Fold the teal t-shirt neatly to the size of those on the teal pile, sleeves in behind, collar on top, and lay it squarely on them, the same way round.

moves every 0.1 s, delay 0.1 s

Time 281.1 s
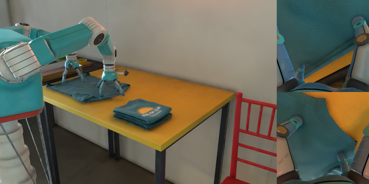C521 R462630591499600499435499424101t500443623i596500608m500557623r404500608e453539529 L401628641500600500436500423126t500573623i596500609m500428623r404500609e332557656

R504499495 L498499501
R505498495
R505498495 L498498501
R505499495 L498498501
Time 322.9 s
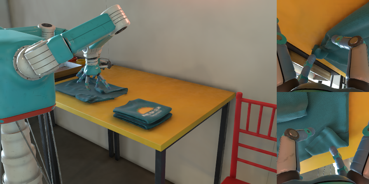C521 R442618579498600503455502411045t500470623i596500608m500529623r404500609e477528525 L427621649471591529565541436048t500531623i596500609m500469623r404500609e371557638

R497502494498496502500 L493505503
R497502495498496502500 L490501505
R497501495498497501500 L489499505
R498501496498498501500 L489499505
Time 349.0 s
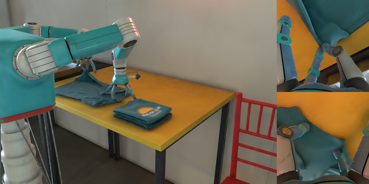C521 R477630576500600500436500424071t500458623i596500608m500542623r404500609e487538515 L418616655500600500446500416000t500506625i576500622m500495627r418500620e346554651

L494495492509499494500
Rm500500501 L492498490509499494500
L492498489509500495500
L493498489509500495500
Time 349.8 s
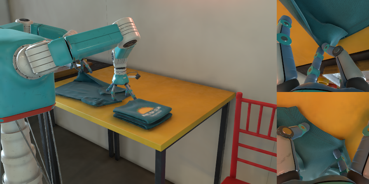C521 R477630576499600500436500424071t500458623i596500608m500542623r404500609e487538515 L412614647517595527450532420000t500506625i576500622m500495627r418500620e335550653

L493502491509500496500
L494504492508500496500
Rm500501500 L494505492507500496500
L494505492507500496500
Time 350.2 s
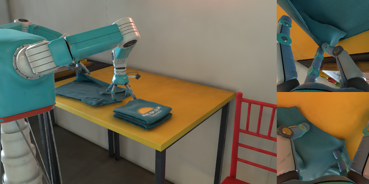C521 R477630576499600500436499424071t500458623i596500608m500542623r404500609e487538515 L410616644524590538452544424000t500506625i576500622m500495627r418500619e333552654

L495505492507500496500
L495505492507500496500
L495505492507500496500
L495505492507500496500
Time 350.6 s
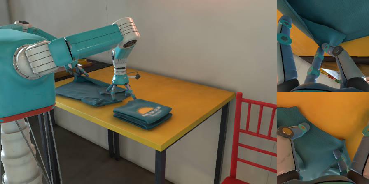C521 R477630576500600500435500424071t500458623i596500608m500542623r404500609e487538515 L408618641529584546456555429000t500506625i576500622m500495627r418500619e333555654

L496505493506500497500
L496506494505500498500
L497507495504500498500
L497507495504500497500
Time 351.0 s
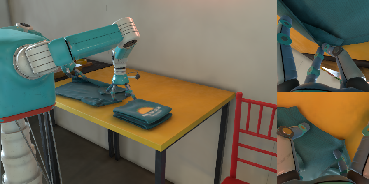C521 R477630576500600500436500424071t500458623i596500608m500542623r404500609e487538515 L406621639533579552458562433000t500506625i576500622m500495627r418500619e334558653

L497507495504500497500
L497506495504500498500
L499503497
hold
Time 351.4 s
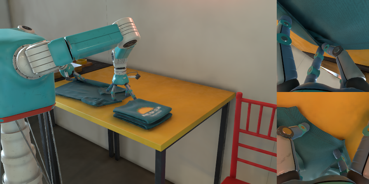C521 R477630576500600500436500424071t500458623i596500608m500542623r404500609e487538515 L405624637535575556460566436000t500506625i576500622m500495627r418500619e335562653

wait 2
Rt500504500m500496501 L499498499t500486492m500521489r497500498
R500498499t500512500m500488501 Lt500495495i505500497m500511494r494500496
R500497499t500512500m500488500 L499498498499500500500t500511498i512500493m500491498
R500497500t500502499m500497499 L499498498t500519499i515500491m500476497r490500493
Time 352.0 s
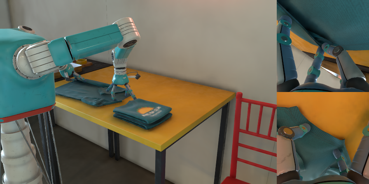C521 R477630576499600500435500424059t500465624i596500608m500537624r404500609e487538514 L405624637535575556460566436000t500508625i578500621m500497627r415500618e334561653

R499496500t500506498i498500501m500492498r501500501 L498497498499500501500t500520499i515500490m500472496
R499494500t500510497i495500504m500487496r503500503 L498497498499500501500i511500492m500477497r495500496
R499494499t500512497i495500504m500485496r505500505 L498497497499500501500m500489499
R499495499t500499501i502500499m500500501r499500499 Lr497500497
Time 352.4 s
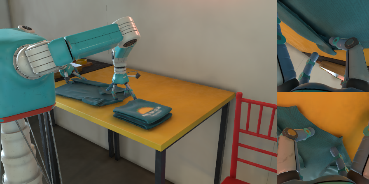C521 R477628576500600500435500424038t500474621i593500611m500526621r405500610e487537514 L405624636534577554459564435042t500528623i595500610m500473623r409500613e334561653

R499496500m500506503 L499498498499500500500r497500497
R500496500r497500497 L499498498499500500500r497500497
Ri501500499r497500497
Rr497500497
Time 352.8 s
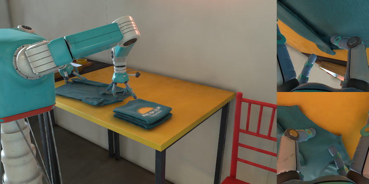C521 R477627576500600500436500424043t500472623i596500609m500528623r406500611e487537514 L404623636534578553459563434045t500529623i596500609m500471623r409500613e334561653

hold
hold
R498495498i502500498 L498495497498500501500
R497491497 L496492493497500502500
R497488496 L495490492496500502500
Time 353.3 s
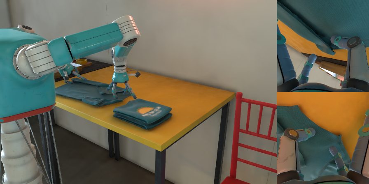C521 R477626576500600500436500424045t500471623i595500610m500529623r406500611e487535513 L404622635533579552458562433045t500529623i596500609m500471623r409500613e334559653

R497488496 L495491492496500502500
R496489497 L496491492496500502500
R495490497 L496491493496500502500
R492493495500498500500 L496491493496500502500
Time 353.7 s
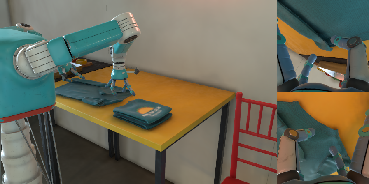C521 R475622575500600500435500424045t500471623i595500610m500529623r406500611e487533512 L402619632530583548456556430045t500529623i596500609m500471623r409500613e333557653

R488496494500495501500 L495492492496500502500
R485498493500494501500 L493495490496500503500
R485498494499494501500 L492498488494500503500
R485498494499494501500 L491500487493500503500
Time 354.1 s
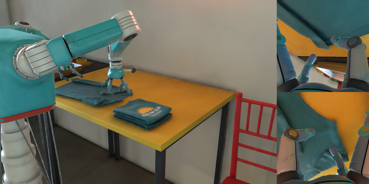C521 R471621573499600500440499420045t500471623i595500610m500529623r406500611e487531511 L400617629527586543454551427045t500529623i596500609m500471623r409500613e333555654

R485498493500494501500 L491501487493500503500e497496501
R485498493500494501500e498496500 L491501487494500503500
R485498494500495501500 L491500487494500502500
R485498494500495501500 L491500488493501502500
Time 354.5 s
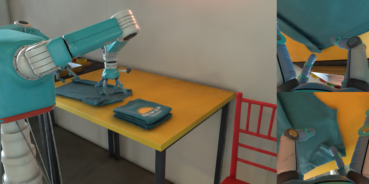C521 R464620570497600499448498415045t500471623i595500610m500529623r406500611e486530511 L395618623523591534452541422045t500529623i596500609m500471623r409500613e331554654

R485498494500494501500 L491500487493501503500
R485498493499494501500 L491500486493500503500
R485498494499494501500 L491501487493500503500
R485498494500494501500 L491501488494500503500
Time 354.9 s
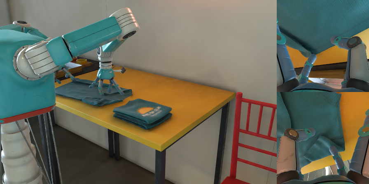C521 R458620568496600498455497411045t500471623i595500610m500529623r406500611e486529512 L391618617519595524450530419045t500529623i596500609m500471623r409500613e330554654

R485498494500494501500 L491500487494500503500
R485498494500494501500 L491500486493500503500
R486498494500495501500 L490501487493500503500
R491498496500497501500 L490501488493501503500
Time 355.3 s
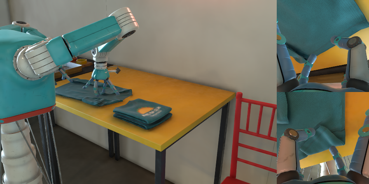C521 R451620566494600498464496407045t500471623i595500610m500529623r406500611e485529513 L387619612514598515449520417045t500529623i596500609m500471623r409500613e328554654

L491501487494501503500
L492500487494500503500
L492500487493500503500
L491501487493500502500
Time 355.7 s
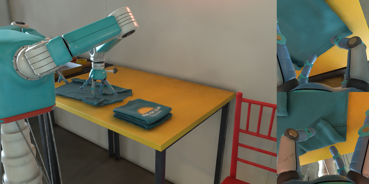C521 R450620565494600498465496406045t500471623i595500610m500529623r406500611e485529513 L383620607510599507447511416045t500529623i596500609m500471623r409500613e328555654

L491501488494500502500
L494500492496500502500
hold
hold
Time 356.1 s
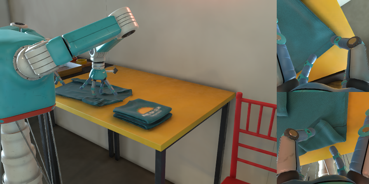C521 R450620565494600498465496406045t500471623i595500610m500529623r406500611e485529513 L380621603506600498447502415045t500529623i596500609m500471623r409500613e326556654

hold
R500502500 L499502500
R500505500 L498505499
R500507500 L498507499
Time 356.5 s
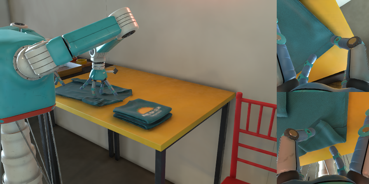C521 R450621565494600498465496406045t500471623i595500610m500529623r406500611e485530513 L380622603506600498447502415045t500529623i596500609m500471623r409500613e326557654

R500507500 L498507499
R500507501 L498507499
R500506501 L498507499
R500505500 L499505500
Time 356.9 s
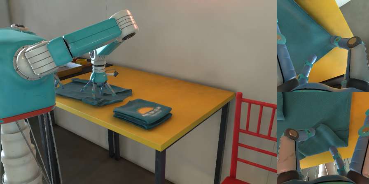C521 R450625566494600498465496406045t500471623i595500610m500529623r406500611e485532514 L379625602506600498447502415045t500529623i596500609m500471623r409500613e326559654

R500505499 L499504500
R500504499 L499504499
R500504500 L500504499
R500504500 L500503500
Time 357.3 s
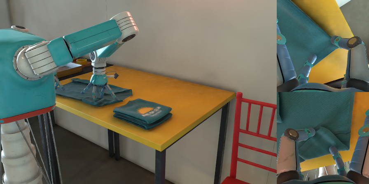C521 R450627566494600498465496406045t500471623i595500610m500529623r406500611e485533515 L379628602506600498447502415045t500529623i596500609m500471623r409500613e326561654

R499504499 L500503500
R499504499 L499503499
R499504499 L499503499
hold
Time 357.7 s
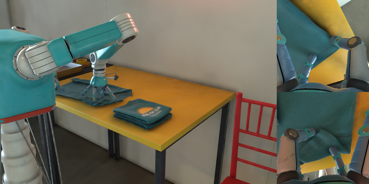C521 R450629566494600498465496406045t500471623i595500610m500529623r406500611e485535516 L379629602506600498447502415045t500529623i596500609m500471623r409500613e326562654

hold
hold
L499496500e501495500
L500492498500501500500e501498500
R500499500 L500493491501503500500e499531497
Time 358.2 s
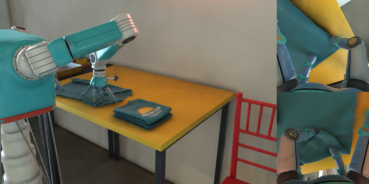C521 R450629566494600498465496406045t500471623i595500610m500529623r406500611e485535516 L379628602506600498447502415045t500529623i596500609m500471623r409500613e326561654

L498497489e492570488
L493500494500498500500e484579480
L493502500e486547485
L497503500500498500500e494514494
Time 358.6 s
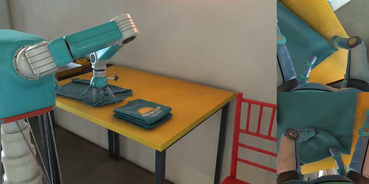C521 R450629566494600498465496406045t500471623i595500610m500529623r406500611e485535516 L378627600506600498447502415045t500529623i596500609m500471623r409500613e321587648

Rt500499501 L500504500
L500505500
hold
hold
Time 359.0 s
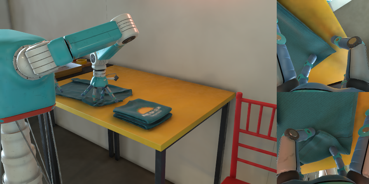C521 R450629566494600498465496406045t500471623i595500610m500529623r406500611e485535516 L378629600507600498447502415045t500529623i596500609m500471623r409500613e320587648

Rt500502500m500499500r497500498 Lr495500495
R500499501t500510500m500491500 Lt500491500m500509500
R500499502t500503499i501500499m500497499 L500502501t500489500m500511500
R500500503t500507497m500491497r501500500 L501502503t500496500m500502500
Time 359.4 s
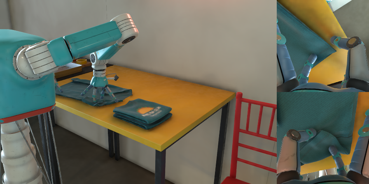C521 R450629566494600498465496406035t500477624i595500610m500525623r404500609e485535516 L378629600506600498447502415034t500524623i596500609m500476623r408500612e320587648

R501500503t500510496i497500502m500486495r505500504 L501502503t500495498i499500501m500508497r497500497
R501499503i495500504m500486496r505500504 L501501503t500492497i496500503m500512496r499500500
R500499503i494500504r505500504 L501501503t500490496i493500505m500513495r503500502
R500499503t500503499i496500503m500494498r505500504 L501500503t500494498r504500503
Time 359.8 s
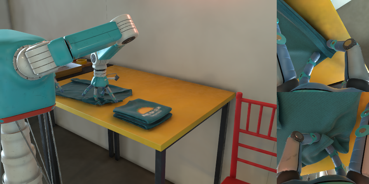C521 R451630567494600498465496406015t500485620i589500615m500513619r408500612e485535516 L378629601506600498447502415019t500517621i594500611m500485620r408500612e320587648

R500499503t500503500m500496499r506500504 L501499502t500496499i495500504m500506498r505500504
Ri499500500r506500504 L501498502i494500504r506500504
R501499501t500503500m500497500r506500504 L501498503t500498500m500502500
Rt500503499m500497499r506500503 L501499502t500498500i494500504m500502500
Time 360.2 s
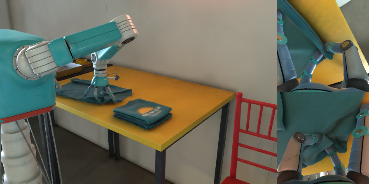C521 R451630569494600498465496406008t500488620i583500619m500509618r416500617e485536517 L379629603506600498447502415006t500512619i586500616m500492618r415500618e320586648

Rt500502500m500498500r506500503 Li494500503r504500502
Rt500500501m500500501r506500503 Lt500500501i494500503m500499502r504500502
Rt500499501i505500497m500502502r502500501 Lt500502502m500497503
R499498499t500498501i507500495m500503502r498500499 Lt500501501i501500500m500498502r502500501
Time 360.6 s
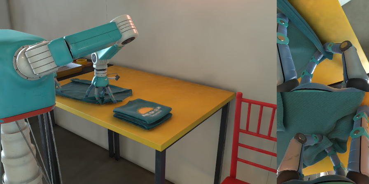C521 R451630569494600498465496406007t500489621i581500620m500509619r421500620e485536517 L379629603506600498447502415005t500511620i580500620m500493619r418500619e320586648

R499497499t500498501i509500494m500503502r494500497 Lt500496499i501500500m500504498
R499495500i508500494m500503502r492500495 Lt500495498i499500501m500506497r503500502
R500494500t500499501i508500494m500503501r492500495 Li496500502m500506497r504500502
R500493499t500499501i506500495m500502501r493500495 Lt500497499
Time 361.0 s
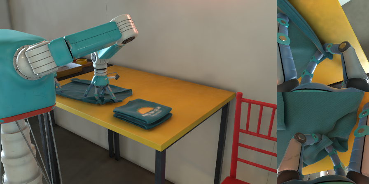C521 R451628569494600498465496406013t500487622i588500615m500513622r415500616e485535517 L379629603506600498447502415001t500509620i579500620m500494619r419500619e320586648

R499493499m500502501r494500496
R499494500i505500496r495500497 Li498500501r504500502
R500496500r496500497 Lm500505498r504500502
Lt500497499
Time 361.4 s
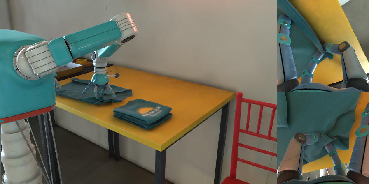C521 R451627569494600498465496406015t500486623i592500612m500514623r408500612e485534516 L379629603506600499447502415001t500509620i577500622m500494619r420500620e320586648

Rr499500499
Lt500496498i499500500m500506497r504500502
Rt500501500i501500499m500498500r499500499
Rt500505498i499500500m500493497r501500501 Lt500495498
Rt500508496i497500503m500488494r505500504 Lr504500502
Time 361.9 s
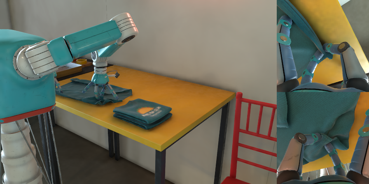C521 R451626569494600498465496406012t500487622i593500611m500513622r407500611e485534516 L379629603506600499447502415001t500509621i575500622m500494619r420500620e320586648

Rt500508496i495500504m500489494
Ri495500504r505500504
Rr506500504 Lm500507497r504500502
Ri496500503r506500504
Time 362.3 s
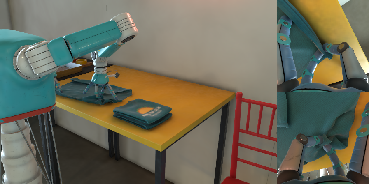C521 R451626569494600498465496406002t500492620i588500616m500507619r412500615e485534516 L379629603506600499447502415001t500508621i575500622m500494620r420500620e320586648

Rr506500504
Rr506500503 Lt500495497m500507496
Rr505500503 Lt500494497
Rr504500502
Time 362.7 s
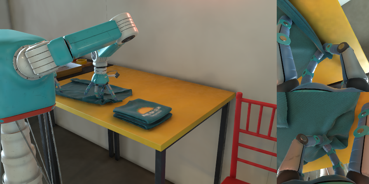C521 R451627569494600498465496406002t500492620i585500617m500507619r420500620e485534516 L379629603506600499447502415001t500508621i575500622m500495620r421500620e320586648

Rr504500502
Ri499500500r503500501
hold
Rr502500501
Ri496500502
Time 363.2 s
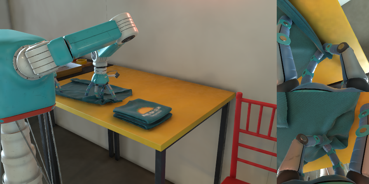C521 R451626569494600498465496406002t500492620i584500618m500507619r424500622e485534516 L379629603506600499447502415001t500508621i575500622m500494620r421500620e320586648

R499497500i494500503 L500498500
R500494500 L500495500
R500492500i495500502 L501493501
R500491500i496500502 L501492501
R500490501 L500492501
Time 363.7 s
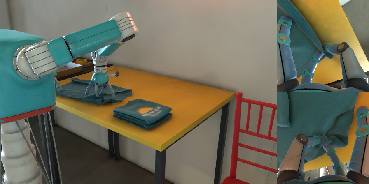C521 R452624569494600498465496406002t500492620i577500621m500507619r425500622e485533516 L380628603506600498447502415001t500508621i575500622m500494620r424500622e321585649

R500490501 L500492502r501500500
R500492501 L500493501
R500493500 L500494501
L500496500
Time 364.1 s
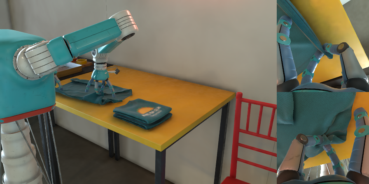C521 R452621570494600498465496406002t500492620i575500622m500507619r425500622e485531515 L380625604506600498447502415001t500508621i575500622m500494620r425500622e321583649

hold
hold
hold
R496496495499501499500e496493502
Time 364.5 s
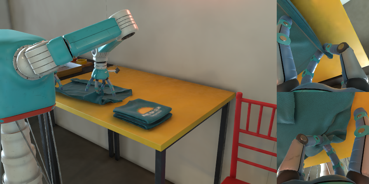C521 R452621570494600498465496406002t500492620i575500622m500507619r425500622e485531515 L380624604506600498447502415001t500508621i575500622m500494620r425500622e321583650

R492493491498503499500
R490492489497503499500
R490492489497503499500
R490492489498503499500
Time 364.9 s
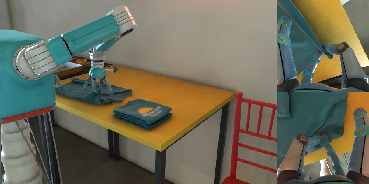C521 R448618566495600494461493408002t500492620i575500622m500507619r425500622e483527515 L380624604506600498447502415001t500508621i575500622m500494620r425500622e321583650

R490492490498504499500
R491492489498504500500
R491492489498503500500
R490495487499503499500
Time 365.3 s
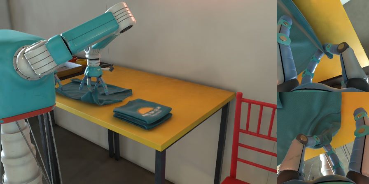C521 R445616562495600492457491410002t500492620i575500622m500507619r425500622e482525515 L380625604506600498447502415001t500508621i575500622m500494620r425500622e321583650

R488498485501503499500
R488499483502503499500
R489498483502503499500
R489499483502503499500
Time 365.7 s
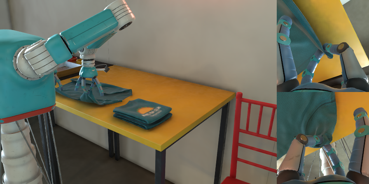C521 R439615555497600494452493412002t500492620i575500622m500507619r425500622e482521513 L380625604506600498447502415001t500508621i575500622m500494620r425500622e321583650

R488499484502503499500
R490500487502502499500
R493502490
R494503491501501500500
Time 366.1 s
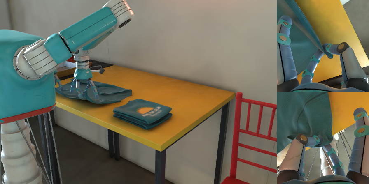C521 R435615550498600497449496414002t500492620i575500622m500507619r425500622e481519513 L380625604506600498447502415001t500508621i575500622m500494620r425500622e321583650

R495503492501502499500e498497502
R495502492502501499500e495496503
R494502492502501499500
R494503491 L500498500
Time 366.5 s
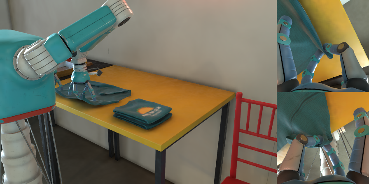C521 R433617547499600499448499415002t500492620i575500622m500507619r425500622e480518514 L380625604506600498447502415001t500508621i575500622m500494620r425500622e321583650

R495503492501501499500
R496501495
R498499498
hold
